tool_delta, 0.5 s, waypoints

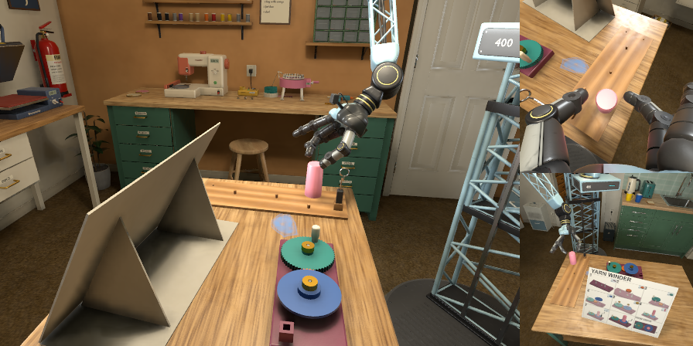R 172 330 875, -65 72 -23, -32 1 95, 62, tips 0 -44 176, 30 125 157, 0 41 178, -30 125 157. Camera 463, 1 40 91, 100 -2 0

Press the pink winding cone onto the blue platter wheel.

R483501516500500500499t500500500i500500500m500500500r500500500
